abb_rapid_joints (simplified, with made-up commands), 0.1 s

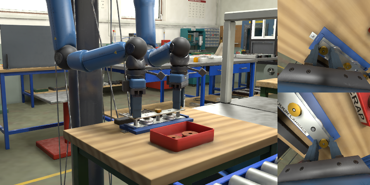R joints -22 1 103 0 -104 137, 413 -84 941, 0 0 -100, 90 -43 0, 33. L joints -15 -1 106 0 -105 -137, 412 124 943, 0 0 -100, 46 -89 0, 33. Torso joints 822. Base. Camera 1235 -698 1191, -78 60 -17, 61 80 0
T_ROB_R: MoveAbsJ [-21.6,0.7,103.4,0.0,-104.3,137.2], v10, fine, tool0;
T_ROB_R: g_MoveTo 33.5;
T_ROB_L: MoveAbsJ [-15.4,-1.4,105.9,0.1,-104.6,-137.1], v10, fine, tool0;
T_ROB_L: g_MoveTo 32.6;
Set_torso [821.7];
Set_base [0.0,0.0,0.0];

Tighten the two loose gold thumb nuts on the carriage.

T_ROB_R: MoveAbsJ [-21.6,0.7,103.3,0.0,-104.3,137.5], v10, fine, tool0;
T_ROB_R: g_MoveTo 39.5;
T_ROB_L: MoveAbsJ [-15.4,-1.4,105.9,0.1,-104.6,-137.3], v10, fine, tool0;
T_ROB_L: g_MoveTo 33.0;
Set_base [0.0,-0.1,0.0];
